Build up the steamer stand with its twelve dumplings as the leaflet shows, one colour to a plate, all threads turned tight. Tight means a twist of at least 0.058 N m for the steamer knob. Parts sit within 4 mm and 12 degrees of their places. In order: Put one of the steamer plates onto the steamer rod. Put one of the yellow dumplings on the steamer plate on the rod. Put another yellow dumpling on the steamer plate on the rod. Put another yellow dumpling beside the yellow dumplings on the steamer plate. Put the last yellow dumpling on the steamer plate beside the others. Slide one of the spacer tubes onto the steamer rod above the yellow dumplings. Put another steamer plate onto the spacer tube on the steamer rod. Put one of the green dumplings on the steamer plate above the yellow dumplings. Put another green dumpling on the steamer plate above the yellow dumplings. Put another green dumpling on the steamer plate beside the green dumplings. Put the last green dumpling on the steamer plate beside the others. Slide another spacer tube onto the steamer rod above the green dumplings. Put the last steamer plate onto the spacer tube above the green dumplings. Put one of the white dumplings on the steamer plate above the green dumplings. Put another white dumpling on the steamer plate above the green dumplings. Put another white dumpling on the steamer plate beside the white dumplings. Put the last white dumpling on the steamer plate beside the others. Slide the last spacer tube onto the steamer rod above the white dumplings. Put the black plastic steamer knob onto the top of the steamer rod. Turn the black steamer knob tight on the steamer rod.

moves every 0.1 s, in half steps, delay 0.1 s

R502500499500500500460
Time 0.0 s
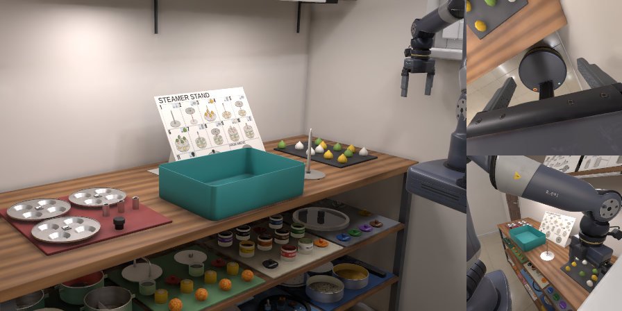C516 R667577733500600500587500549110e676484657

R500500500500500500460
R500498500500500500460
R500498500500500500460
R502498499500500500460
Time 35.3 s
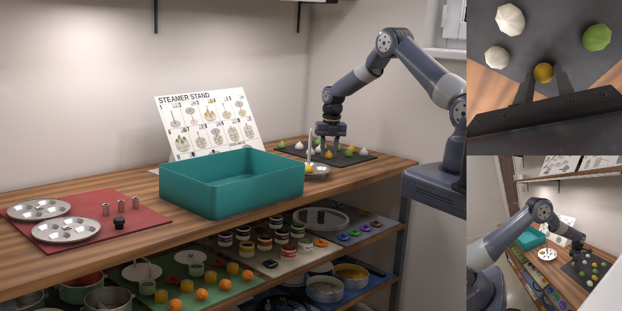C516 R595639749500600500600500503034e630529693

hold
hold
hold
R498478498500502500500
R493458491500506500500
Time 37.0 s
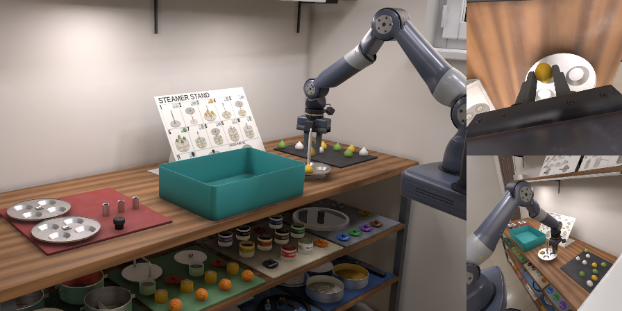C516 R573629714500600500583500444029e620514672

R493502483
hold
hold
hold
hold
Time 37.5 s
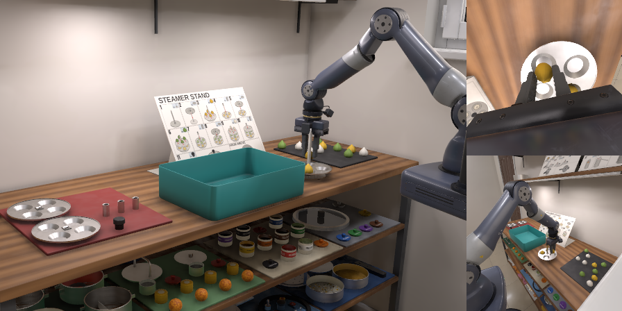C516 R571629711500600500581500441029e618514670

hold
R504498501
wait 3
R502510498
R500524498
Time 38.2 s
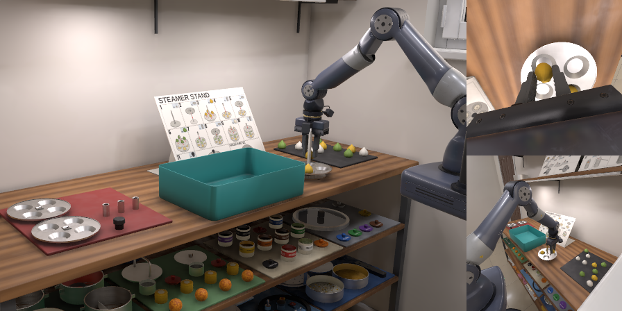C516 R571629711500600500581500441029e619514670

R500528498
R502520500
R502512500
R502506500500500500512
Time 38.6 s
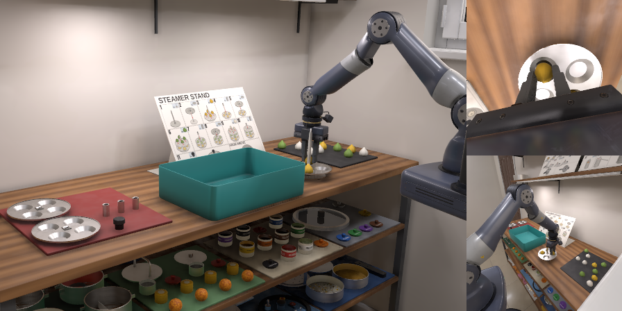C516 R571635711500600500581500441029e617517672

R502504498
hold
hold
hold
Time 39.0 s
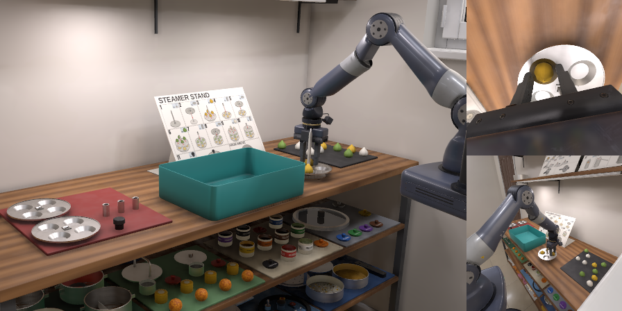C516 R571636711500600500581500441041e616518672

hold
R502474500
R507452505
R524448528500494502500
R544460554500486500500
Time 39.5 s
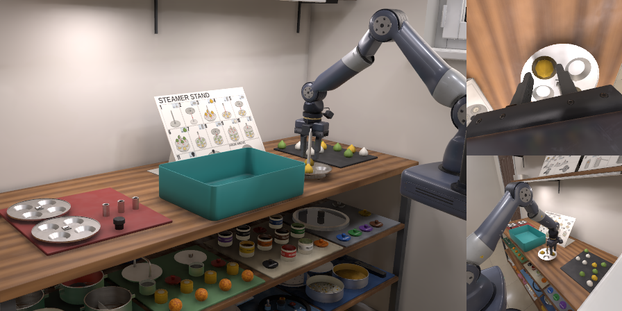C516 R572630712500600500581500442041e618515671

R555468572500478500500
R561476577500472500500
R563484575500470500500
R563488573500468500505
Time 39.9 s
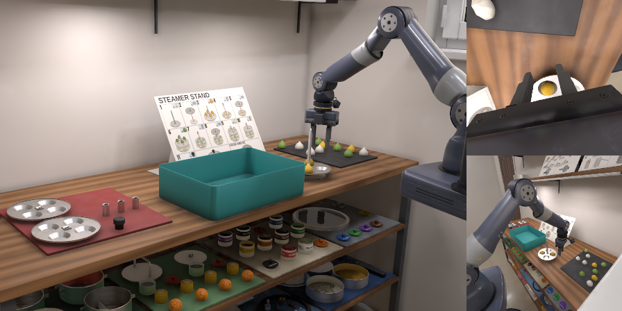C516 R584624727500600500590500457041e626513676

R564490571500466500500
R562494569502464500500
R560496566502464500500
R562498567500466500500
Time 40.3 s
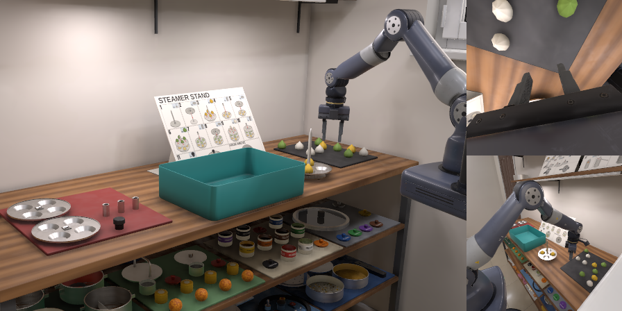C516 R597622743499600500598500483046e633515684

R562502567500466500500
R562504569502466500500
R566510571502466498500
R564514569502468498500
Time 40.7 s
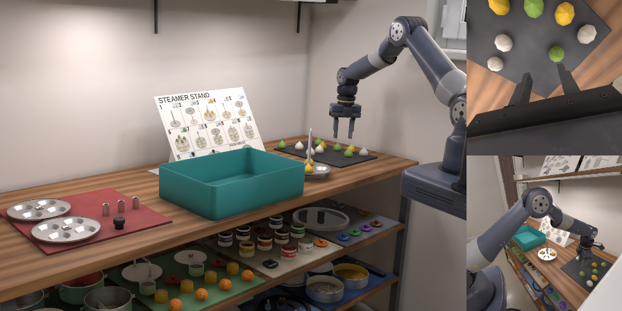C516 R611623759499600500600501509046e640520692

R555520563500474500500
R544524556500480500500
R532526544502484500500
R520520529502490500500
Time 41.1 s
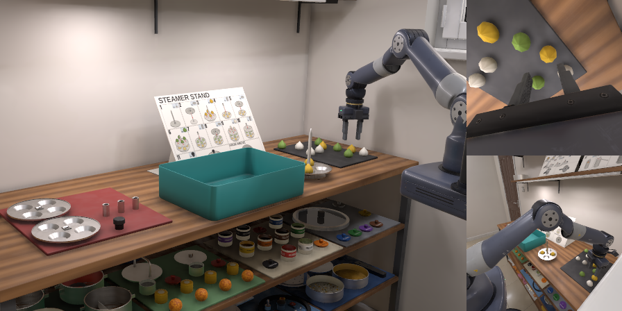C516 R622628772500600499596500527046e646530701

R508510513
R502502502500498500500
hold
hold
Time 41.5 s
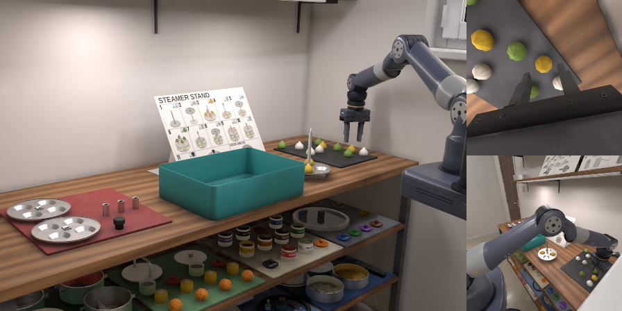C516 R623630775500600499595501531046e647534703

hold
hold
hold
R498498498
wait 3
R500518498500500500494
R500536498
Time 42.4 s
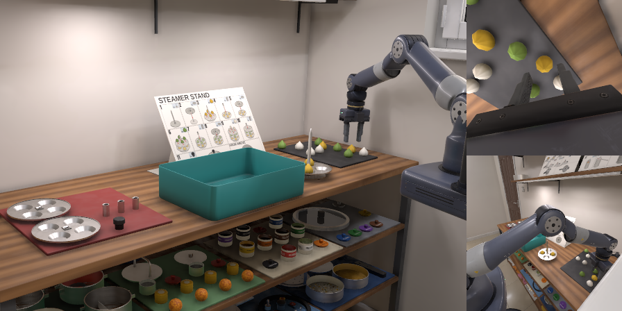C516 R623630775500600500595500531046e647534703

R500540498
R500528498
R500518498
R500508498
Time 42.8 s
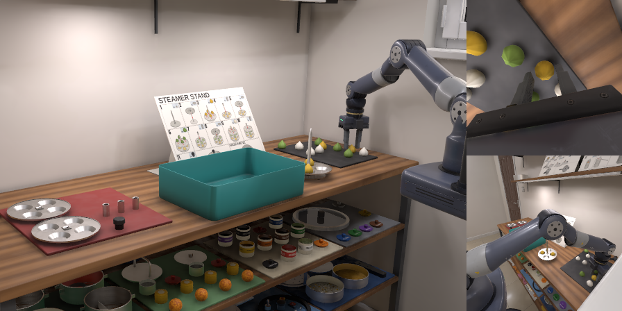C516 R623638775500600499595500531040e646538705

hold
R502500498
R502500498502500500488
hold
